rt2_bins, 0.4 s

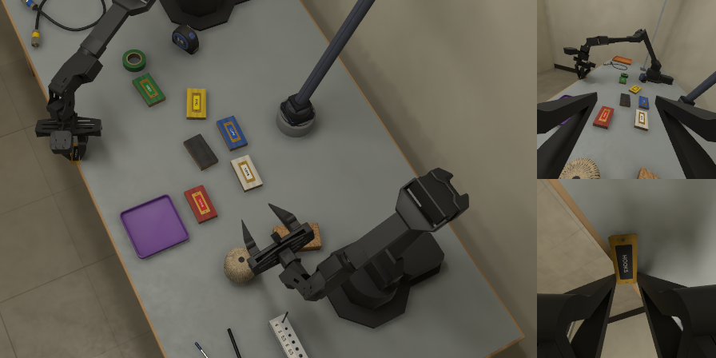R 557 -125 14, 9 33 -94, -91 42 6, 23. L 277 282 209, 6 -98 -17, -98 -9 17, 66. Camera 692 787 1603, -30 -36 -88, -88 46 11

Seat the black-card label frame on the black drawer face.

0 123 123 129 126 124 125 175 128 128 128 128 128 128 0
